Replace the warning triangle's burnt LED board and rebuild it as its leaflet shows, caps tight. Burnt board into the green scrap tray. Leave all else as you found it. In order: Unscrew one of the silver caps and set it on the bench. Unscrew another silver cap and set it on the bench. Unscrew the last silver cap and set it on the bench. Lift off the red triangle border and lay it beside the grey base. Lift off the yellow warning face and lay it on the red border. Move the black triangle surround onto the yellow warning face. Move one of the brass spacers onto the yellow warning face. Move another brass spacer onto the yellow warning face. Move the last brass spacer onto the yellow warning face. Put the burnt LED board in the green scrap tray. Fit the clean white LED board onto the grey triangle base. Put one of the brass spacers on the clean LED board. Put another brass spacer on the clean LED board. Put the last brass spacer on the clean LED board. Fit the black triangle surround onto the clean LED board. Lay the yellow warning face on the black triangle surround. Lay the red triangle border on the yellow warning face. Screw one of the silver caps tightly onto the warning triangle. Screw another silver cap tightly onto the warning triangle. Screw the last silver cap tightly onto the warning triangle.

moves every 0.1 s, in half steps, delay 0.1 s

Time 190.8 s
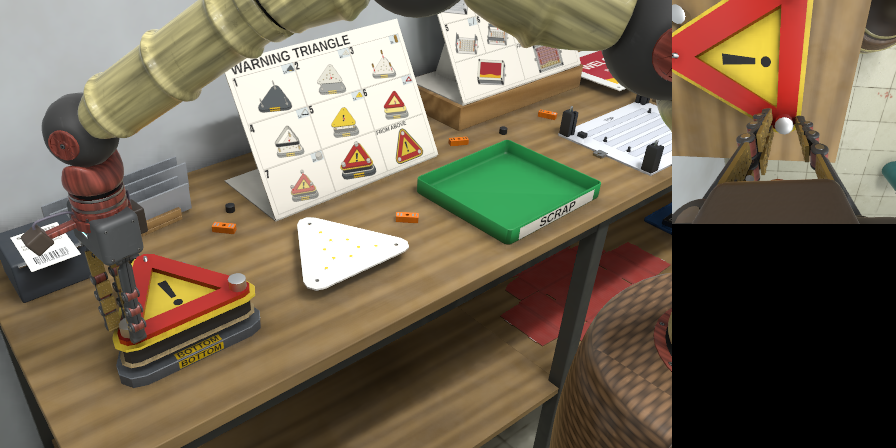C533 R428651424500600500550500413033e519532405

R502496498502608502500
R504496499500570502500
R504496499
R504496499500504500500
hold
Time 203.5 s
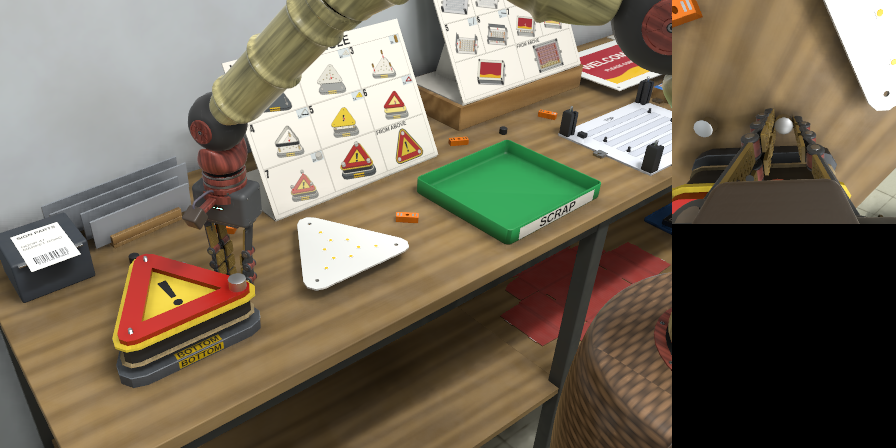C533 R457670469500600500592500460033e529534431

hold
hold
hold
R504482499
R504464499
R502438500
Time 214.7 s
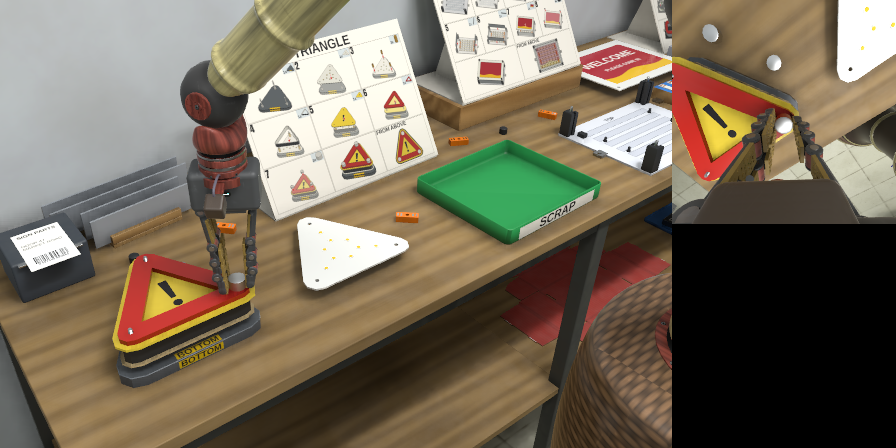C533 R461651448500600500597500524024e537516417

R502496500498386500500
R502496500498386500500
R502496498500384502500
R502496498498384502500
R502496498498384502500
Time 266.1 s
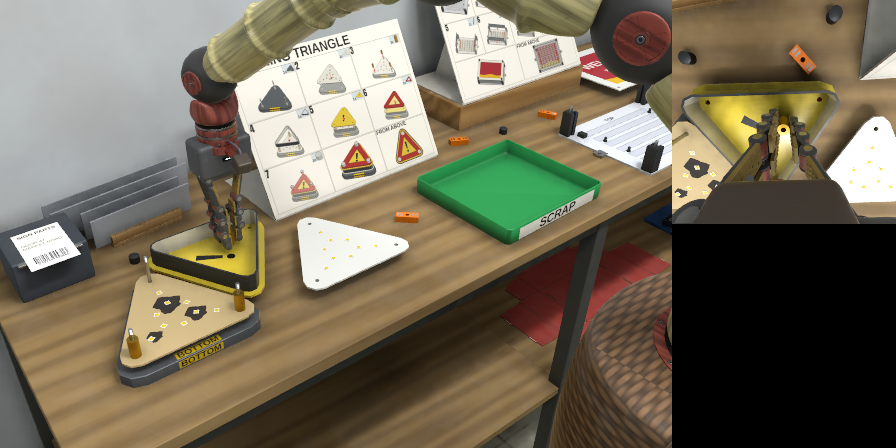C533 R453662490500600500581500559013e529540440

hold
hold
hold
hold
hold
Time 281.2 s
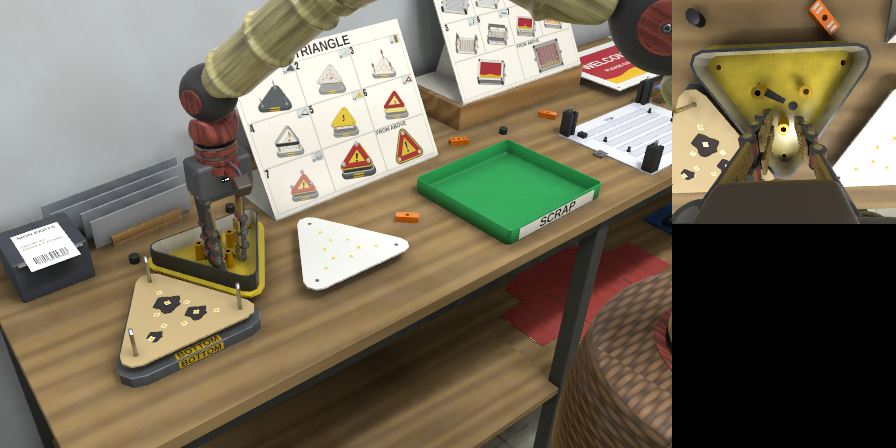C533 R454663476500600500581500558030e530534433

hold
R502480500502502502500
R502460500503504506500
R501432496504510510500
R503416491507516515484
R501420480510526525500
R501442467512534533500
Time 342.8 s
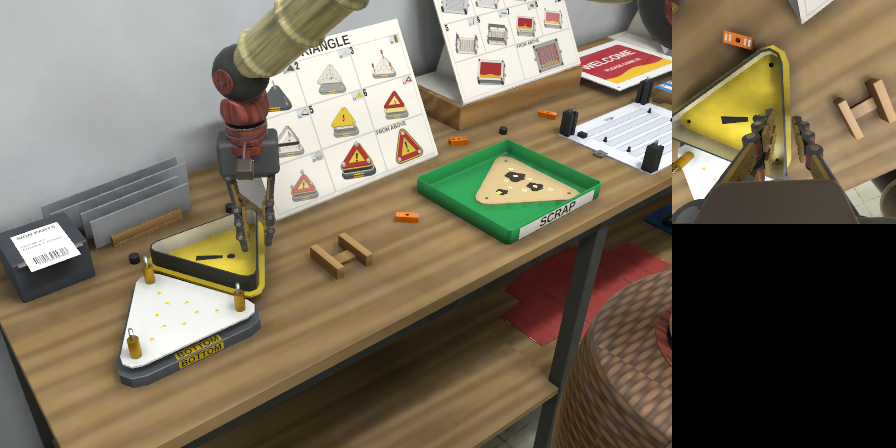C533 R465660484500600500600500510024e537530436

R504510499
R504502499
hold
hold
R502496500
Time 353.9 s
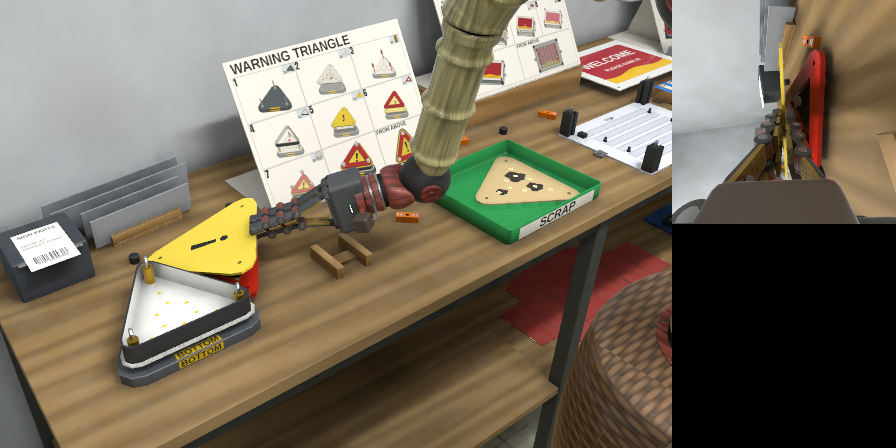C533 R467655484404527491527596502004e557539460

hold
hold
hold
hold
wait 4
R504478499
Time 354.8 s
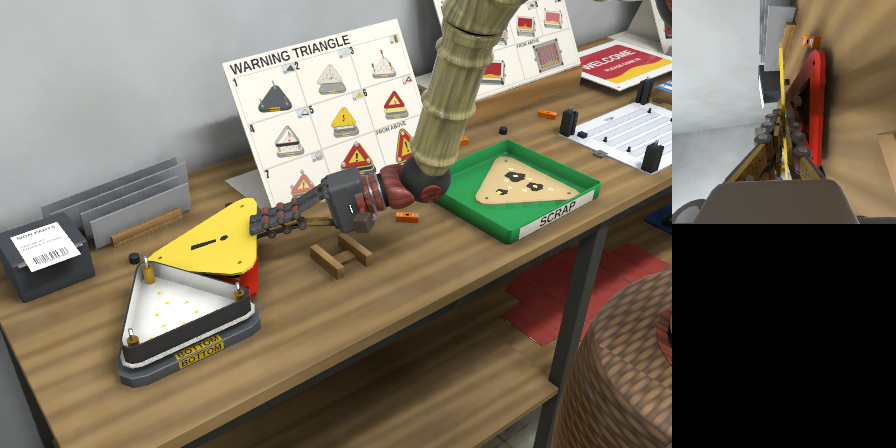C533 R467655484404527491527596502003e557539460

R504458499
R502426500
R501408496
R498414488500504498500
R495438481499510496500
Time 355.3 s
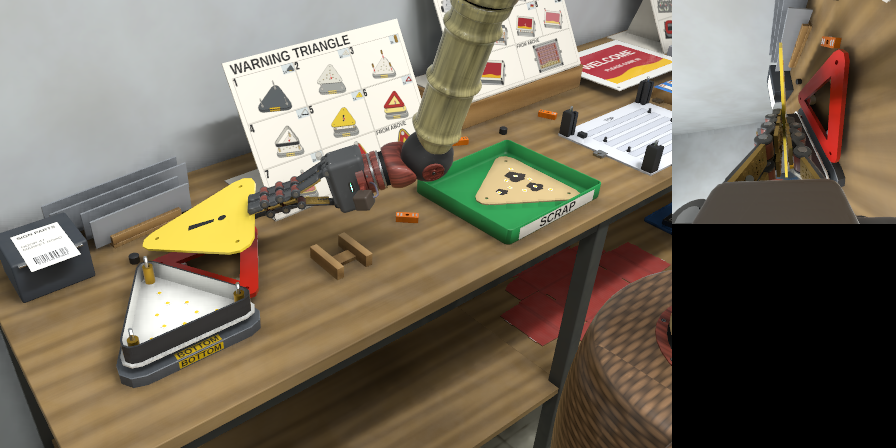C533 R467640484404528492528596502003e561524453

R491468471501516496500
R490490463501520496500
R489502457501524496500
R489502457501524496500
R491500457504524497500
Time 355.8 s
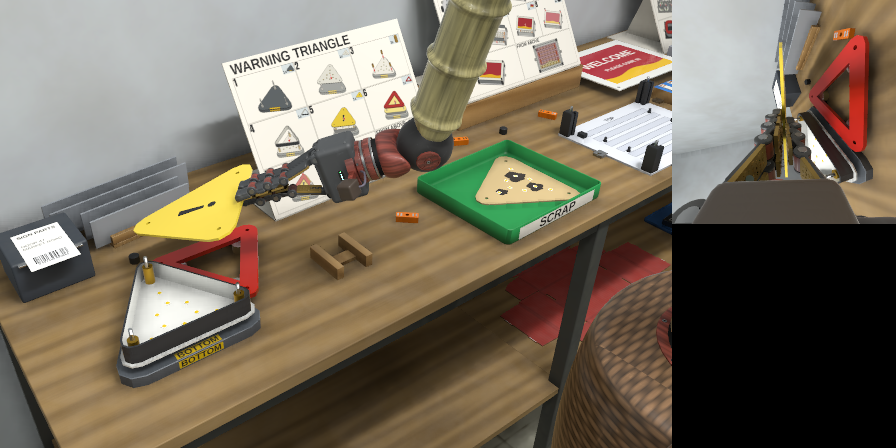C533 R464636475406533509533594498003e558516438

R491502457504524497500
R491502457504524499500
R489500457502524500500
R491500457502524502500
R491500457505522503500
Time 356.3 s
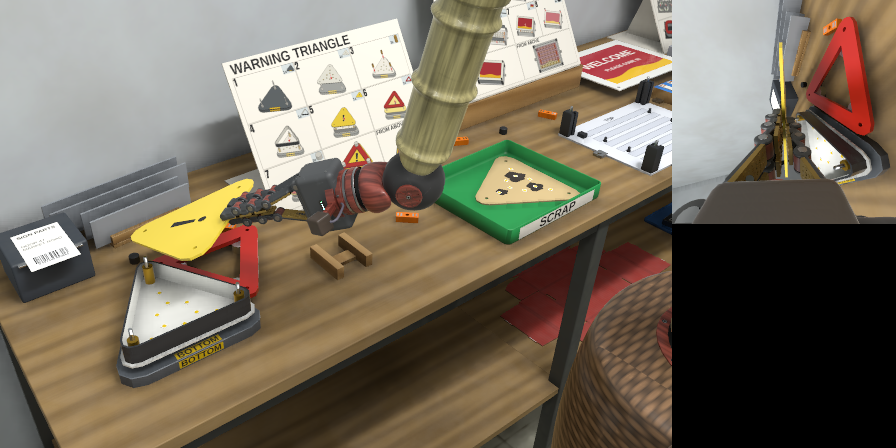C533 R461637465410534528534594493003e553515426

R491502457505522505500
R489500459505524507500
R489502457505524507500
R489500457506522509500
R489498457506522509500
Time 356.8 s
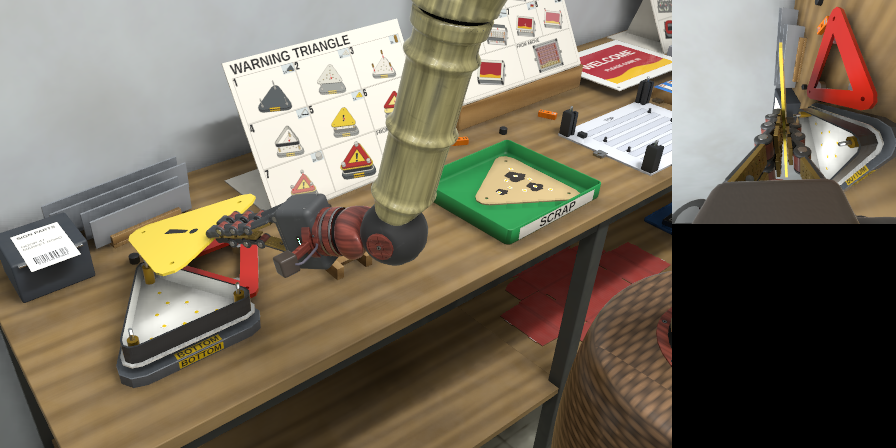C533 R457639453419529550528596490003e542519408

R489500457508522511500
R489500457508522511500
R491500457508520513500
R489498457509518515500
R491502457509518515500
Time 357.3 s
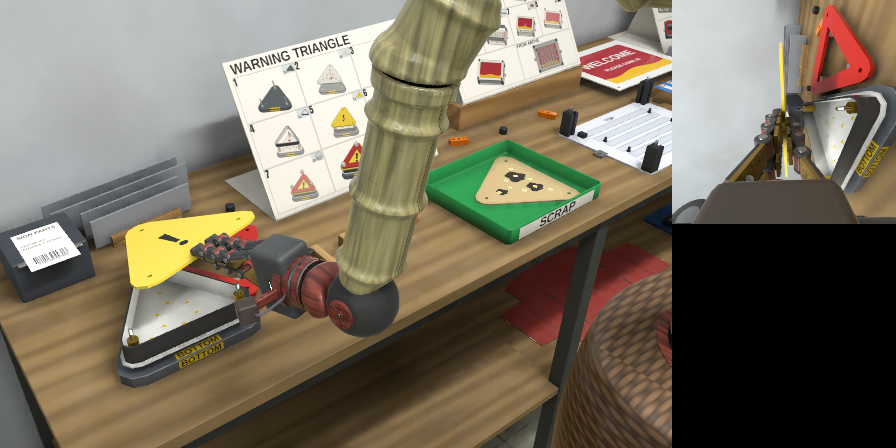C533 R454639442428518567517598491003e532528392

R489500457511518516500
R489500457511518516500
R491500459511516516500
R494504463509512515500
R498526474508508511500
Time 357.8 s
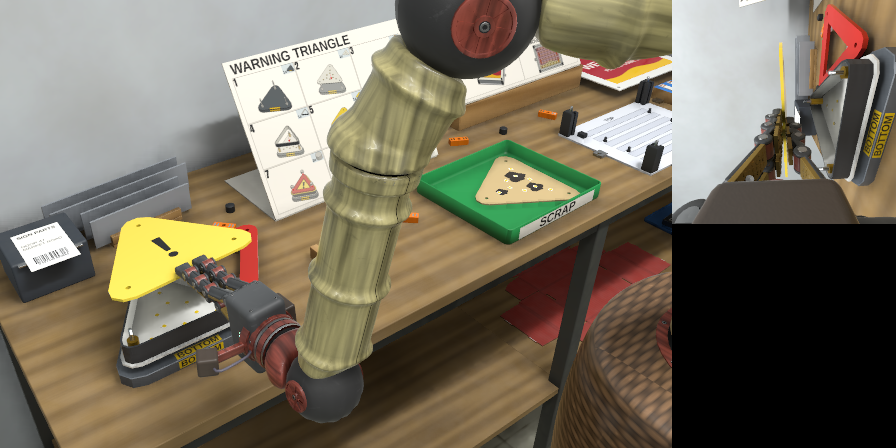C533 R450641431439502579502600499003e524540378

R500548486505504507500
R501554496
R502542500
R504522501
R504508499500500502500
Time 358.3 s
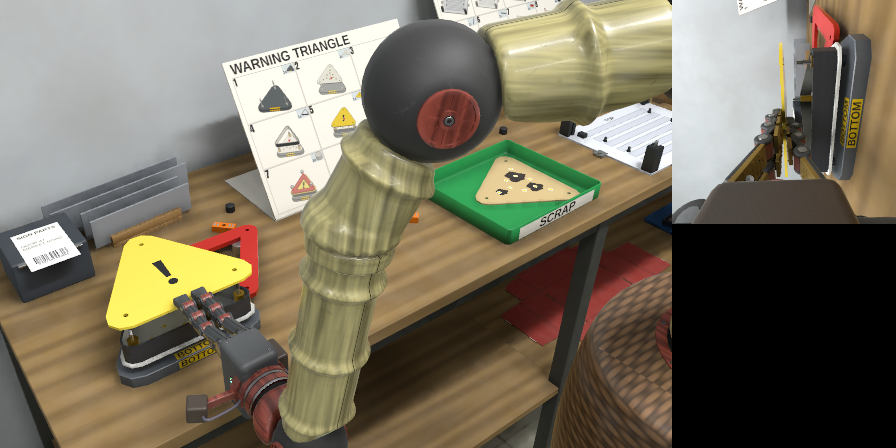C533 R450652429441498581498600502003e519553376

hold
hold
hold
hold
hold
R504500497
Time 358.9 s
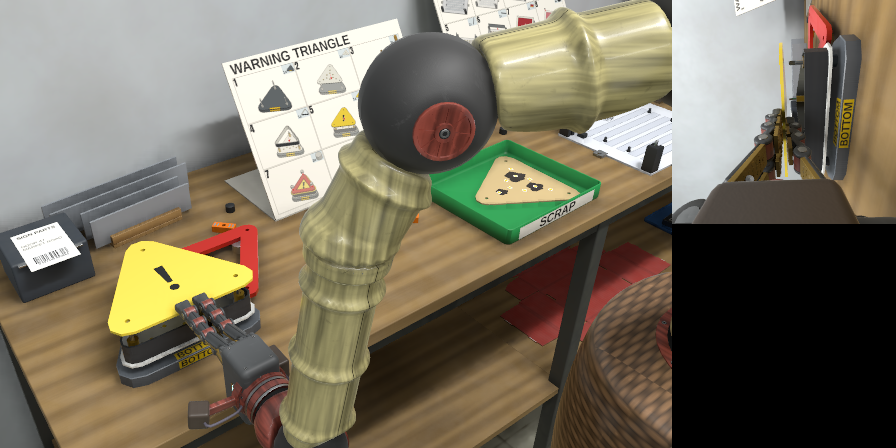C533 R450653429441497581498600502003e519554376

R505504495
R505506495
R504506499
R502508502
R502508500
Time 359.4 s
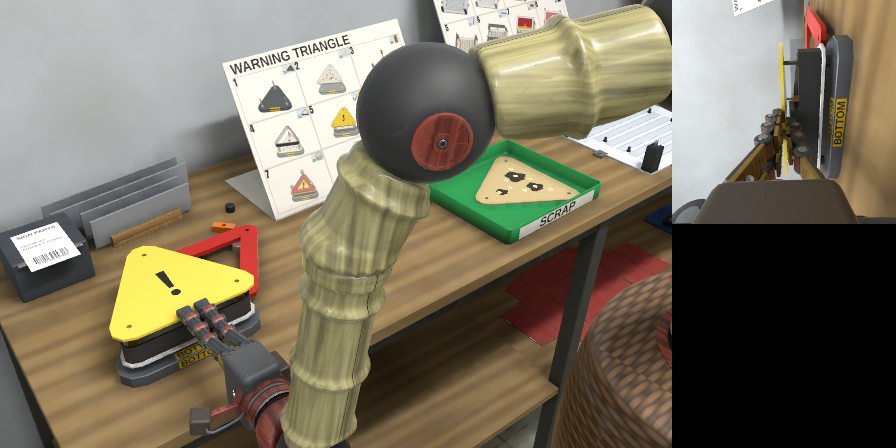C533 R450656428441497581498600502003e518557376

R504506499
R504506499
R504506499
R502508500
R502506500
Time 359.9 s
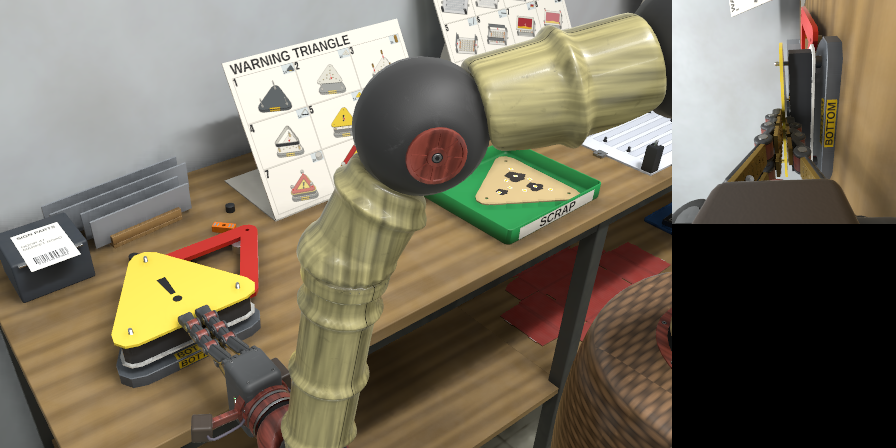C533 R450659428441497581498600502003e517559375

hold
hold
hold
hold
R502498500
R502500500500500500510
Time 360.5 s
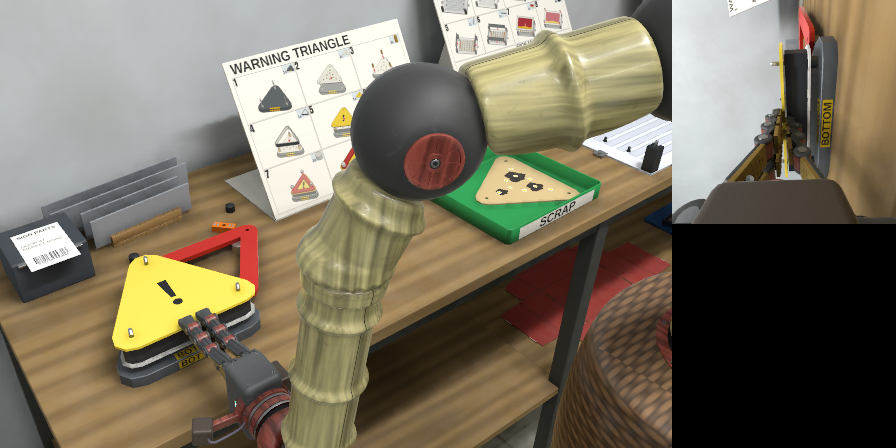C533 R450659428441497581498600502003e517560375

R504498499500500500508
R506496497
R507496495498500498500
R509494490493500495500
R512488486486500490500
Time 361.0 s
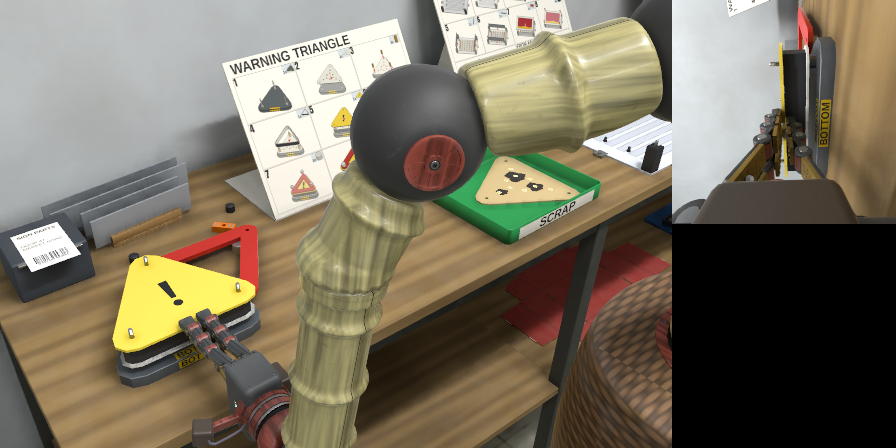C533 R451660427441499581499600500012e518558375

R514486485479498485500
R510480488475498482500
R507478495472500480500
R506476497474502480500
R506478497477500482500
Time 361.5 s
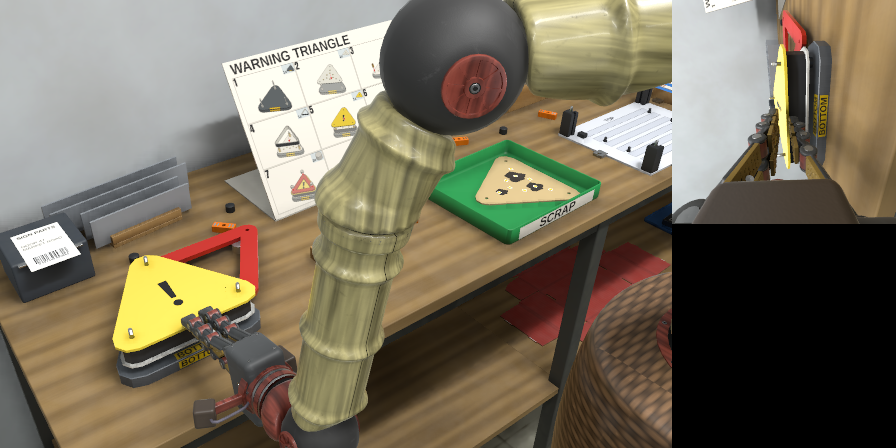C533 R453656425442523578513597481014e525538375

R504482497482500487500
R504488497488500492500
R504494499495500495500
hold
hold
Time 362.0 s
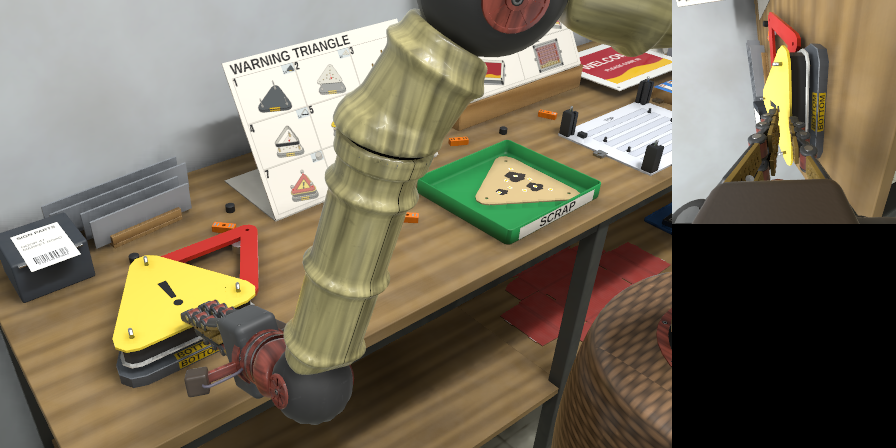C533 R453654424444537574521593470014e529530377

hold
R502486500498498498500
R502474500493494495500
R502458502488488492500
R503450508486482488530
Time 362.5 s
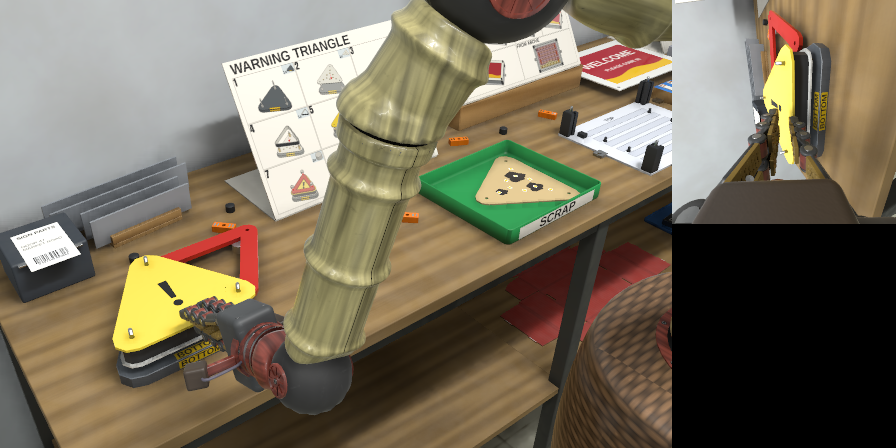C533 R453651424443541572525591468014e533524380

R505454528485476486500
R506468548483472483500
R507484566485470482500
R507492576487470486500
R511498577488470488500
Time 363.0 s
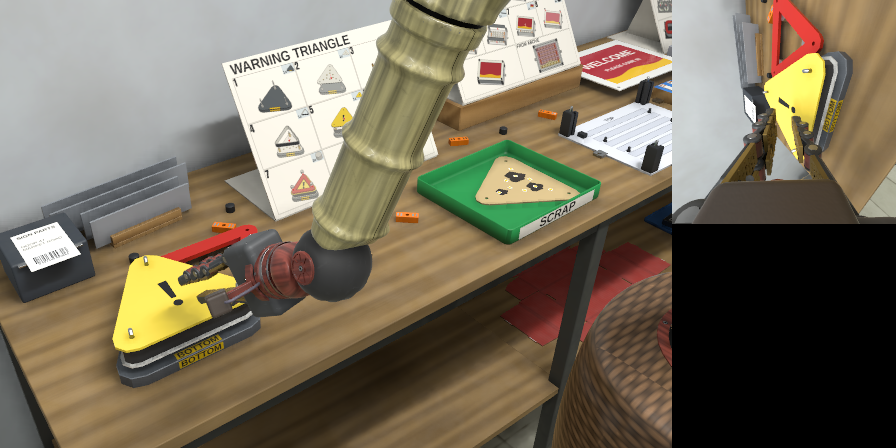C533 R454643435435557551544582464030e547510396

R511498577490468490500
R511496579493470481500
R514500581497472470500
R510496569500478465500
R511498555502484465500
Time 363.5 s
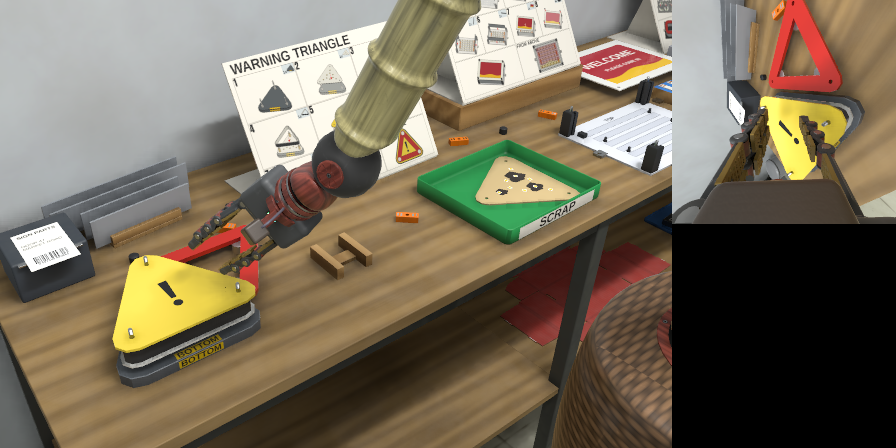C533 R456643456437572530567570474044e554507412

R507494543503488467500
R505496532500490474500
R506496525499492480500
R510500525499492482500
R510498525499492482500
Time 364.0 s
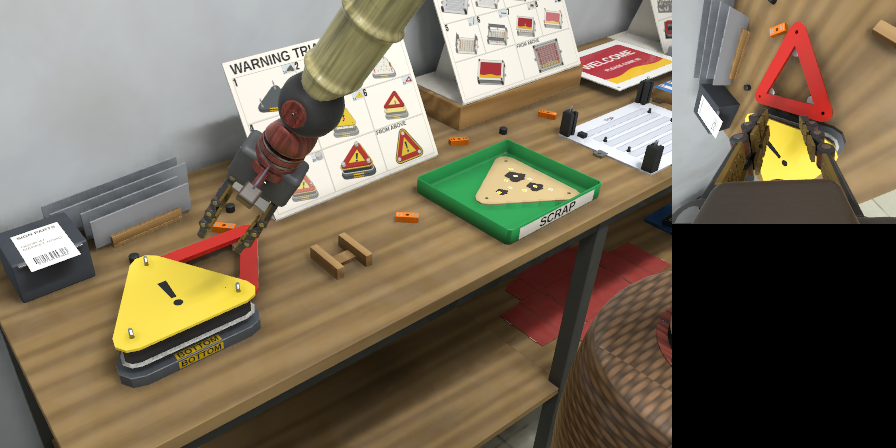C533 R457643465453585524584551482044e552506418

R506496523499492484500
R506496523499492482500
R508498537497486472500
R509498553491478461500
R508506561487474458500
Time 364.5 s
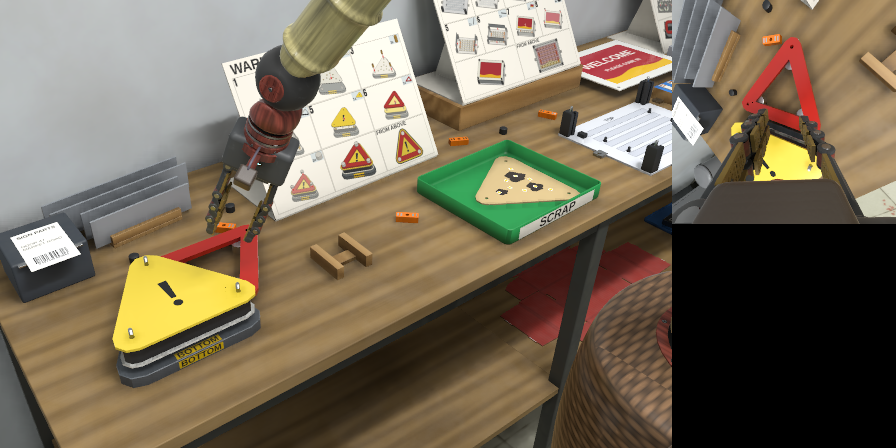C533 R459644473470594518594532491044e547510424

R510518557485474458500
R511540539486478466500
R507556519488482476500
R507554505492490487500
R504536501497494494500
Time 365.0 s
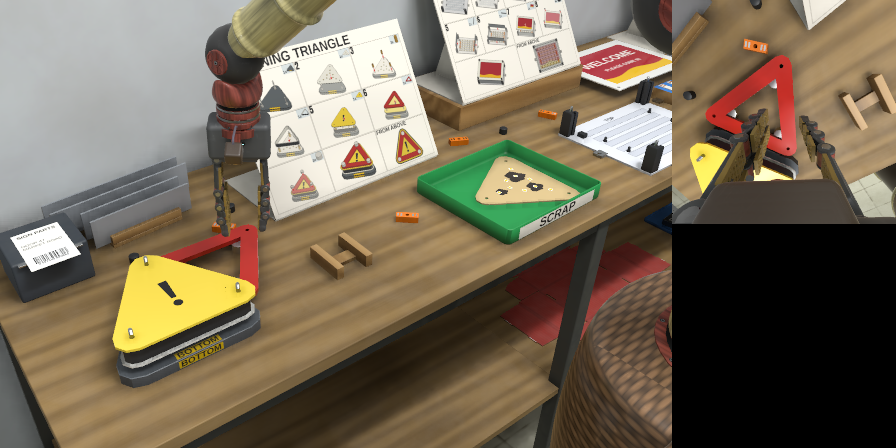C533 R461654484498600501600502509044e535526436

R506516499500498498500
hold
Re478496514
Re478496512
Re478496512
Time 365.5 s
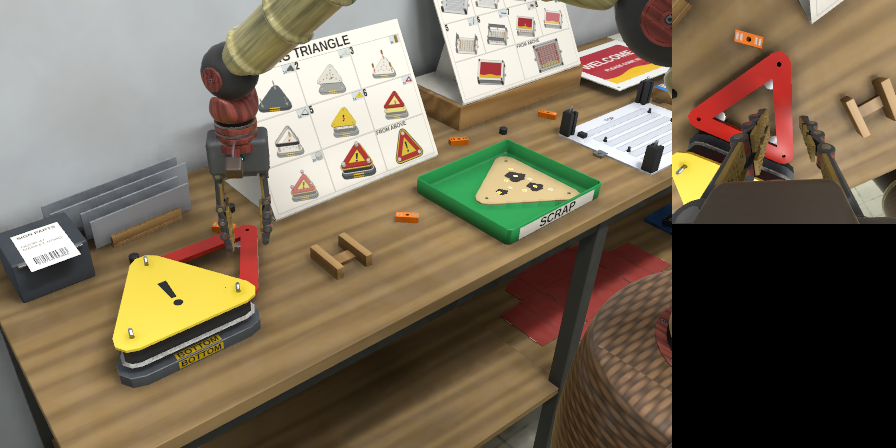C533 R461658484500600500600500510044e534528437

Re478496512
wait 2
R502514498
R502532498
R504540497
R502532500500500500471
R502518500
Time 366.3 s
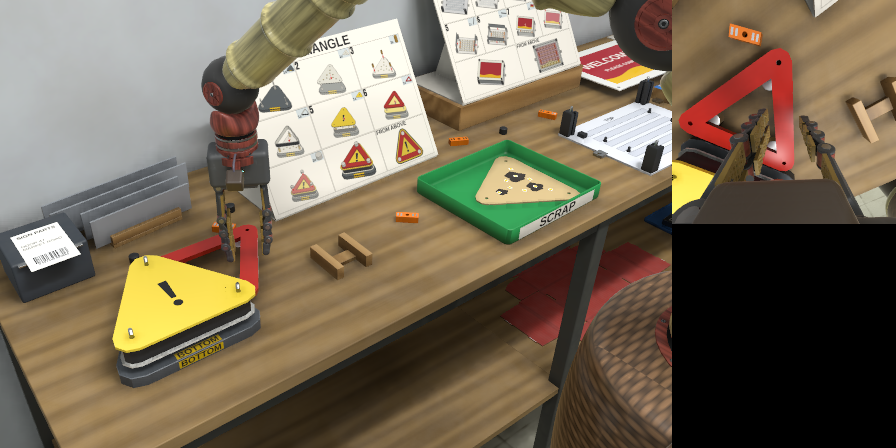C533 R461664484500600500600500510044e532533438

R504506499
hold
hold
hold
hold
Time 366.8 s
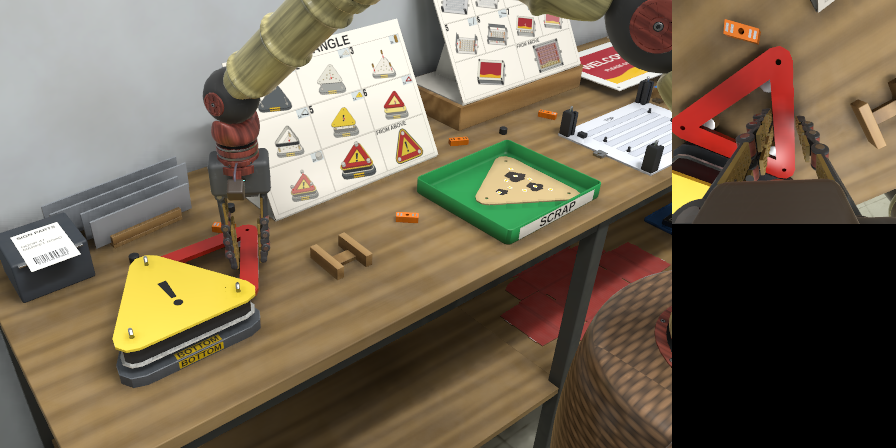C533 R461666483500600500600500510029e532533438

R502482500
R502464500
R500438500
R502420500
R499410494498494500500
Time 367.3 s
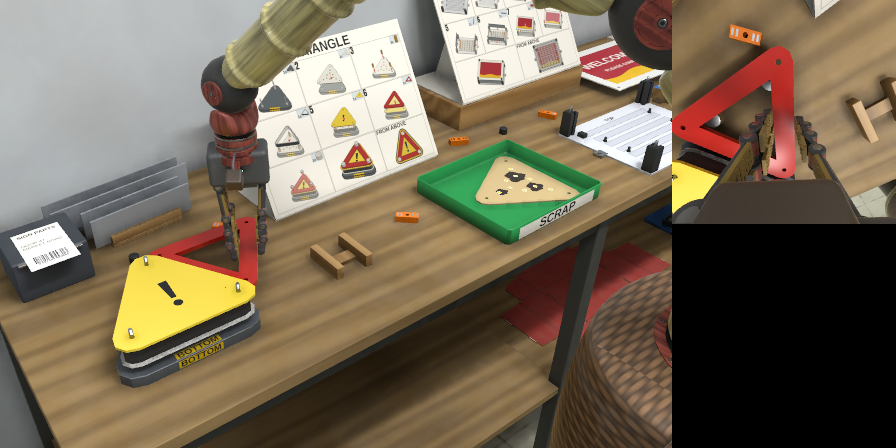C533 R461658484500600500600500510029e534527436

R496420487498486500500
R483446470500468500500
R472472454500448500500
R461488436500428500500
R455494425500416500500
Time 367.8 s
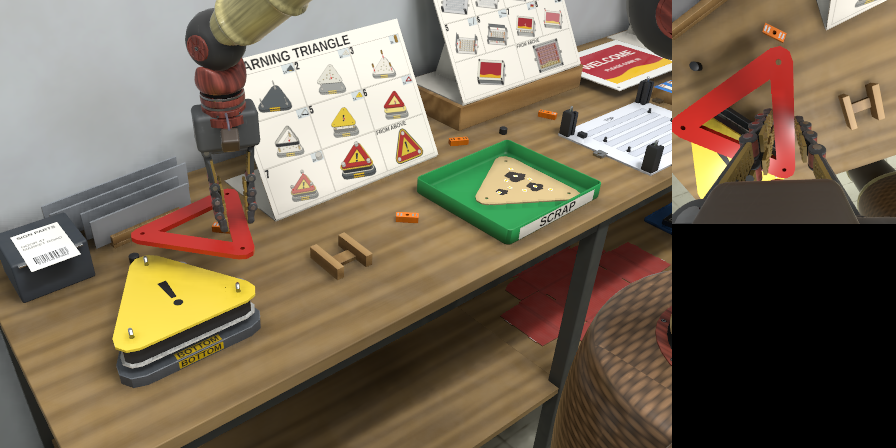C533 R456644476500600500592500538029e534522430

R454492423500416502500
R458494430498424502500
R466498445498438502500
R477506461498454502500
R488516478498474502500
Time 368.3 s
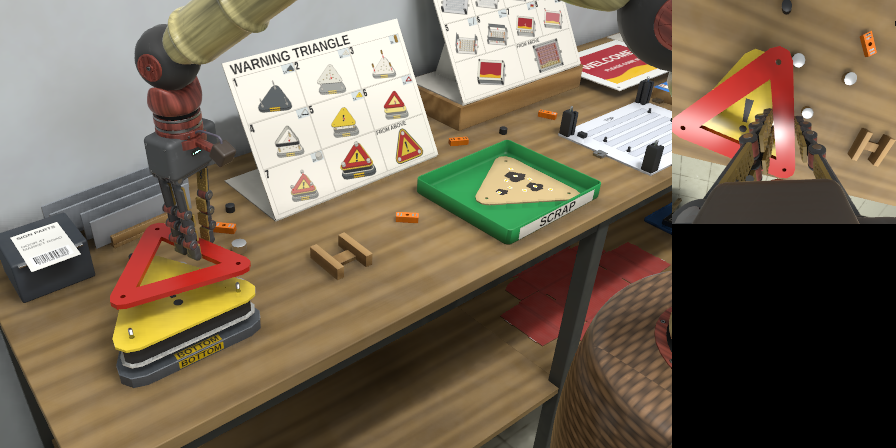C533 R444645459500600501549499587029e529524422

R496520490498488500500
R501512496
hold
hold
hold
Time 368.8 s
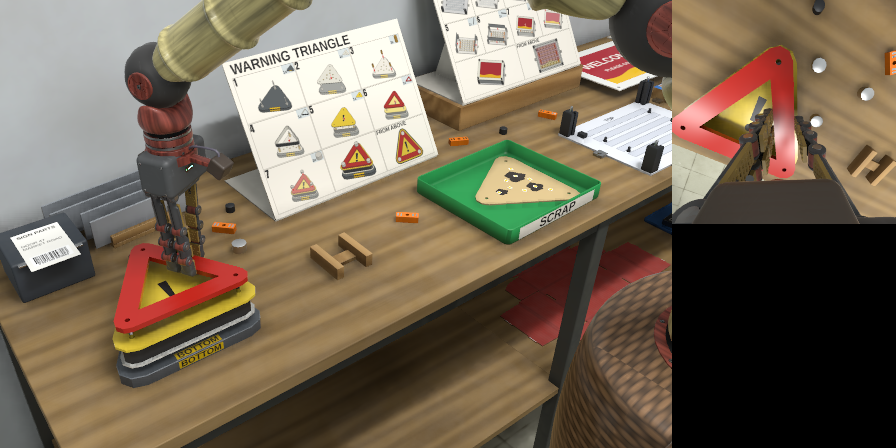C533 R443648457500600500541500591029e527526422

R504496499
R504500499
R504504499
R504506499
R504504499
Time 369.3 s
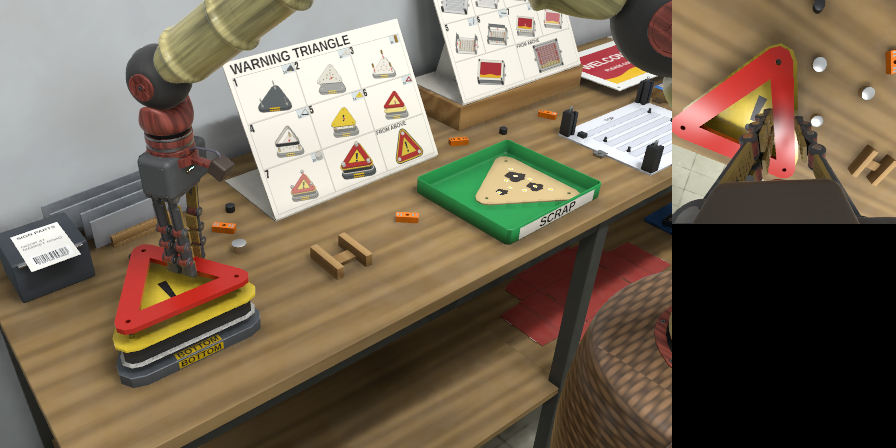C533 R443649457500600500541500591029e527526422

R504504499
R504504499
R502506500
R502506500
R502506500
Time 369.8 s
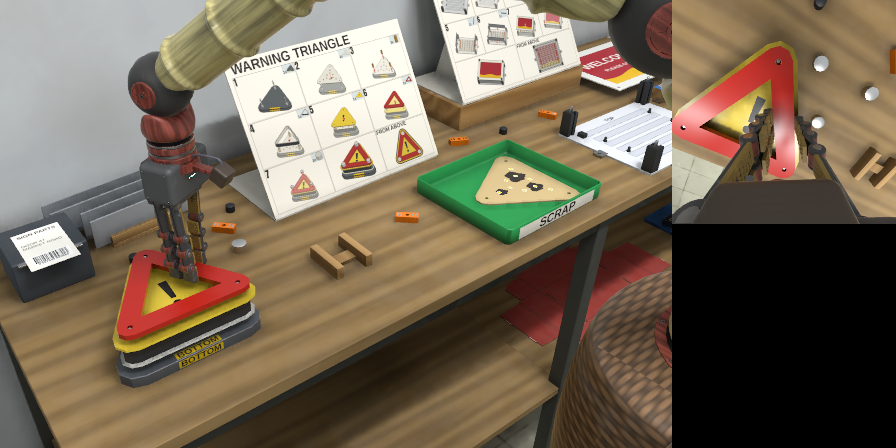C533 R443652457500600500541500591029e526528422

R504504499
hold
hold
R502496500500500500500
hold
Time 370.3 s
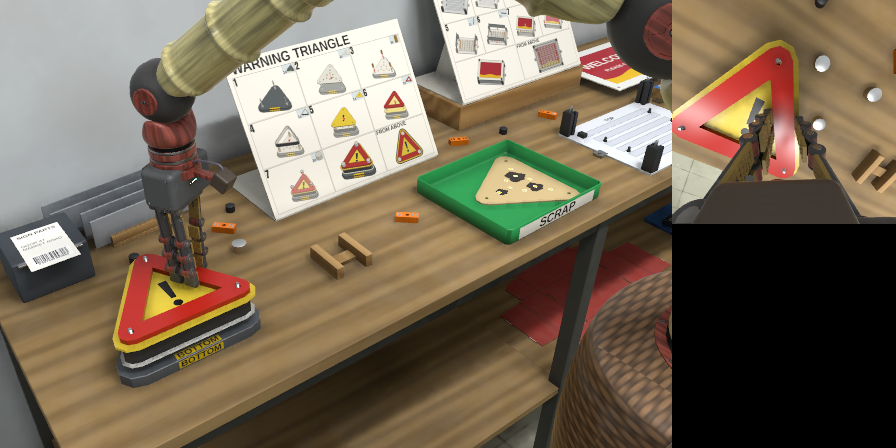C533 R443654457500600500541500591029e526528422

R502496500500500500515
hold
hold
R504496499500500500500
hold
hold
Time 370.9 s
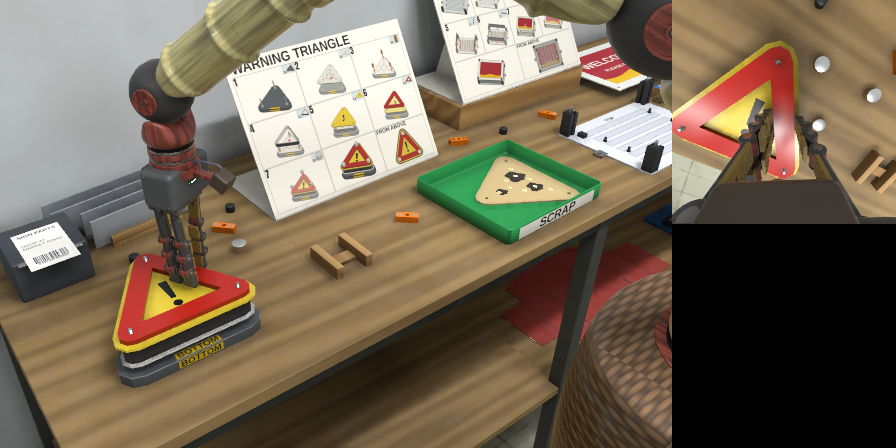C533 R443654457500600501541499591032e526528422

hold
hold
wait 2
R502478500
R502460500500496500494
R497448509500482500500
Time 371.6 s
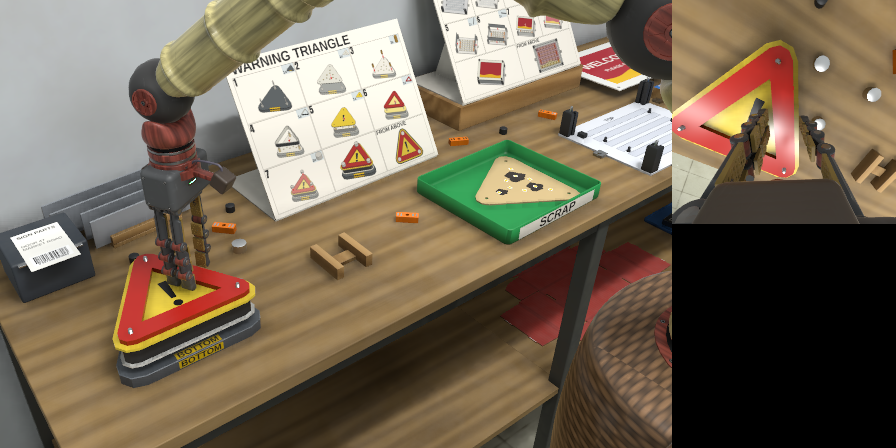C533 R443651457500600501541499591044e527526422

R495452517500464500500
R486468535500436500500
R479488546500412500500
R476500553498398500500
R477498555498394500500
